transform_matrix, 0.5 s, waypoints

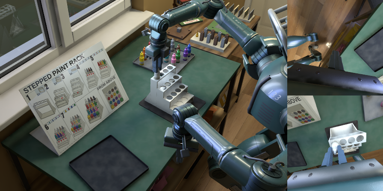R 486 -249 961, 1 1 -100, -65 -76 -1, 16. L 429 163 883, 0 0 -100, 96 -27 0, 0. Base. Camera 564 838 1766, -1 -75 -66, -100 2 0
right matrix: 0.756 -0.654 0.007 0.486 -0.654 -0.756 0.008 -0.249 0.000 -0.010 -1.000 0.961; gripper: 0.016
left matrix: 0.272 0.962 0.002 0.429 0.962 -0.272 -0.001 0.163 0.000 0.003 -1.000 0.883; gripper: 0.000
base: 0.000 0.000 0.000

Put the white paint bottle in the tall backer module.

right matrix: 0.756 -0.654 0.007 0.487 -0.654 -0.756 0.008 -0.249 0.000 -0.011 -1.000 0.937; gripper: 0.000
